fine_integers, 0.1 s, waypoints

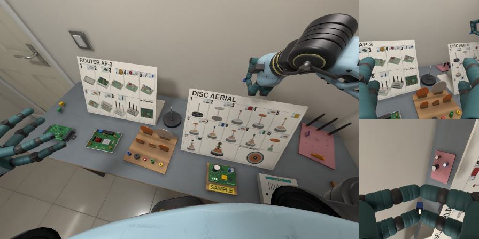R 454 -309 1171, 59 -11 -80, -78 15 -60, 0, tips 19 -6 109, 19 8 109, -19 9 109, -19 -7 109. L 339 302 1181, 71 -70 -7, -70 -71 7, 112, tips 19 66 131, 19 -66 131, -19 -66 131, -19 66 131. Base. Camera 123 -10 1456, 57 -8 -81, -14 -99 0
45357,-30949,117071,-16872,20366,-6855,0,1858,-556,10874,1857,760,10867,-1857,853,10896,-1857,-708,10934,33916,30229,118066,18376,-6861,16620,11170,1858,6609,13105,1857,-6612,13102,-1857,-6612,13102,-1857,6612,13102,0,0,0

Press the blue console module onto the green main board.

45394,-31099,117008,-16868,20366,-6847,0,1858,-439,10807,1857,558,10808,-1857,645,10792,-1857,-458,10763,33860,30150,118104,18350,-6870,16689,11170,1858,6612,13103,1857,-6616,13100,-1857,-6616,13100,-1857,6616,13100,176,991,143
